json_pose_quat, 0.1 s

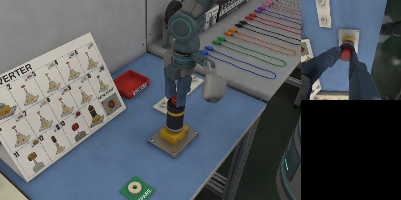R 488 -50 172, 1 1 -100, -84 55 0, 28. Base. Camera 334 632 748, 26 -73 -64, -94 -34 1
{"arm": {"position": [0.488, -0.050, 0.172], "rotation": [0.006, -0.476, 0.880, 0.005], "gripper": 0.028}, "base": [0.000, 0.000, 0.000]}

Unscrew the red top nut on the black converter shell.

{"arm": {"position": [0.485, -0.058, 0.172], "rotation": [-0.001, -0.681, 0.733, -0.001], "gripper": 0.018}}
